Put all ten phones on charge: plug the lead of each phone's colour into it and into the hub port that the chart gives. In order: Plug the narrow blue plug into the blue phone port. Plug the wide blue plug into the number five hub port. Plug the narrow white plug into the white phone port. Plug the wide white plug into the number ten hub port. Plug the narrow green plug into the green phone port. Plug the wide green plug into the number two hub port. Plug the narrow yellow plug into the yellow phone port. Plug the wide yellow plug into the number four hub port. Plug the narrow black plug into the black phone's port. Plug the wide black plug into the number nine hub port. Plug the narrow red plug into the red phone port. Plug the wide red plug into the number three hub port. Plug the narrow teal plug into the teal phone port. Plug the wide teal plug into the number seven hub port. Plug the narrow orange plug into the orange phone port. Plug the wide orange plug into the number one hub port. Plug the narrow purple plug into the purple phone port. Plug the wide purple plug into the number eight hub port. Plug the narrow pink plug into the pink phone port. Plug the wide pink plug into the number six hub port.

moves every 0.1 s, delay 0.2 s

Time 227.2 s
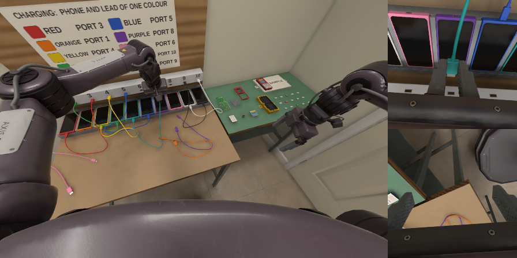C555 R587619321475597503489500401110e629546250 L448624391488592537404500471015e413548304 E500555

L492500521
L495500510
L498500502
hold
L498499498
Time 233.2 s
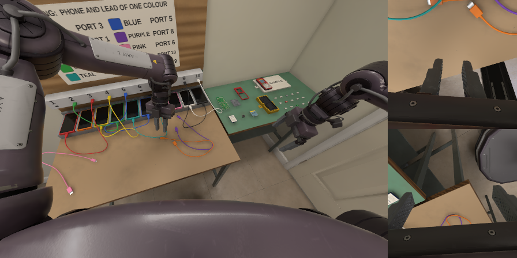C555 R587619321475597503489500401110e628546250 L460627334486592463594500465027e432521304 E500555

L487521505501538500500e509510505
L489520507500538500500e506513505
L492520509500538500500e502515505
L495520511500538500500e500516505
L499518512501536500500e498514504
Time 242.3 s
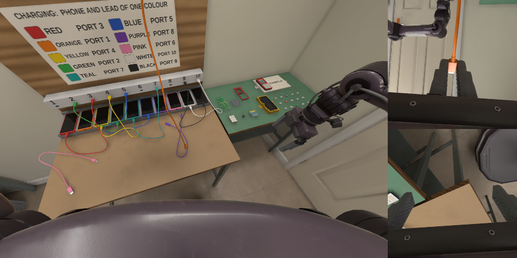C555 R587619322475597503489500401110e629546250 L485504325589545507493500600011e384523274 E500555

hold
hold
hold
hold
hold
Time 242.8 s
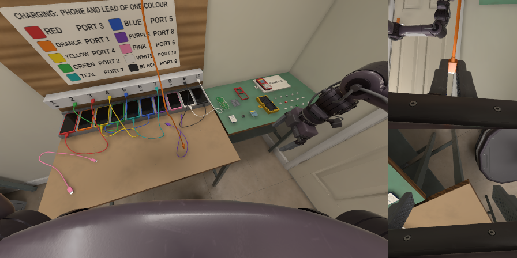C555 R587619322475597503489500401110e629546250 L485504325589545507493500600011e384523274 E500555

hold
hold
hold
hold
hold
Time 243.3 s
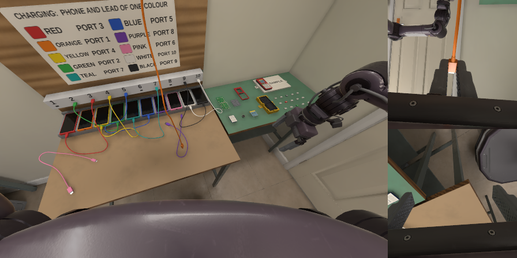C555 R587619322475597503489500401110e629546250 L485504325589545507493500600011e384523274 E500555

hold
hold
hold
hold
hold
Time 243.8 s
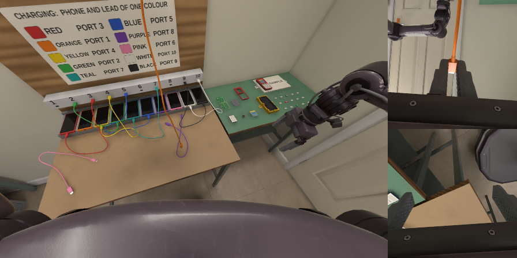C555 R587619322475597503489500401110e629546250 L485504325589545507493500600011e384523274 E500555

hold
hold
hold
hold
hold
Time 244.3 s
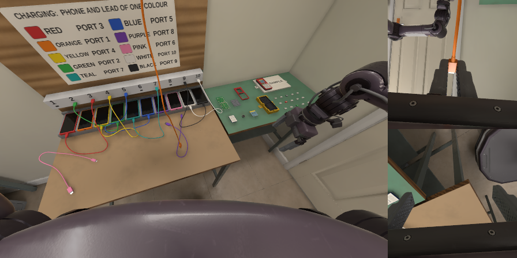C555 R587619322475597503489500401110e629546250 L485504325589545507493500600011e384523274 E500555

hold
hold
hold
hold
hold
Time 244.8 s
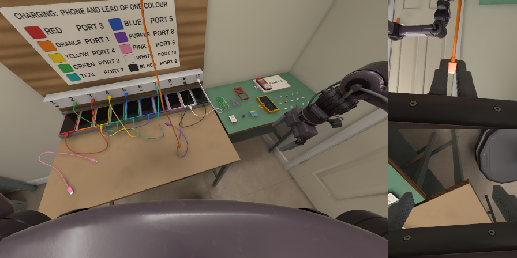C555 R587619322475597503489500401110e629546250 L485504325589545507493500600011e384523274 E500555

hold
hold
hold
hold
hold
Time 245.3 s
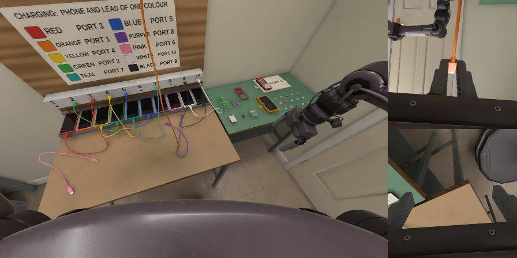C555 R587619322475597503489500401110e629546250 L485504325589545507493500600011e384523274 E500555

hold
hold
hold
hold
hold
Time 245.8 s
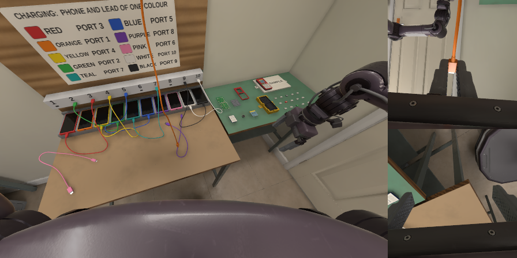C555 R587619322475597503489500401110e629546250 L485504325589545507493500600011e384523274 E500555

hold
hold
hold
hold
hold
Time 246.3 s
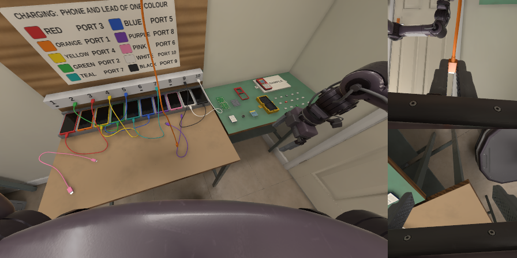C555 R587619322475597503489500401110e629546250 L485504325589545507493500600011e384523274 E500555

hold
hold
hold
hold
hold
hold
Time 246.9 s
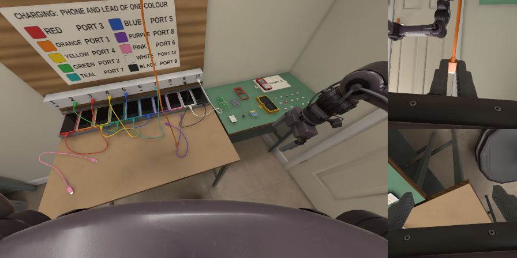C555 R587619322475597503489500401110e629546250 L485504325589545507493500600011e384523274 E500555

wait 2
L488507496
L477515494
L468520492
L464523491
L464524490500500500500e483517474
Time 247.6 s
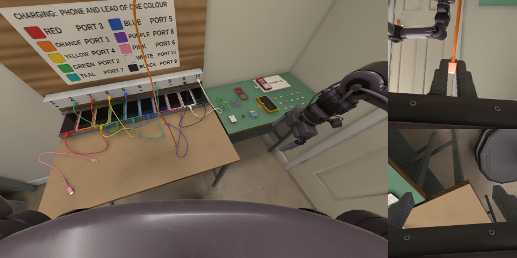C555 R587619322475597503489500401110e628546250 L480507324589545507492500600011e381526271 E500555

L465524491e485516474
L465524491e488515475
L465525491
L465524491
L465524491
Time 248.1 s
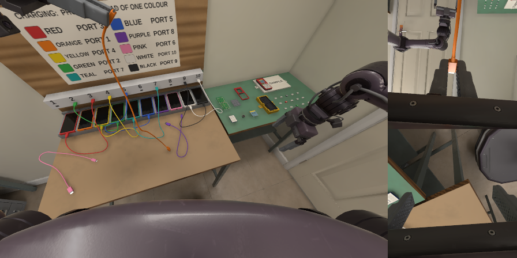C555 R587619322475597503489500401110e629546250 L461520320589545507492500600011e372536256 E500555

L465524491
L466524491
L471521492
L477516494
L488508496
